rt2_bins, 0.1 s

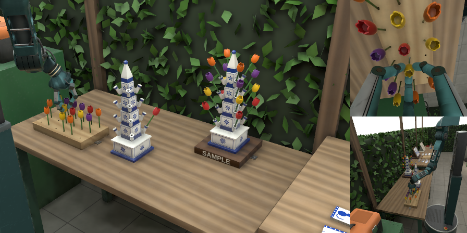R 371 242 116, 0 0 -100, -78 63 0, 18, tips 0 -17 152, 16 9 152, -15 8 152. Base. Camera -561 -1070 836, 71 54 -45, 60 -80 -1

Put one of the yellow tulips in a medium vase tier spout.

0 128 128 138 128 128 128 249 128 128 128 128 128 128 128 128 128 128 128 128
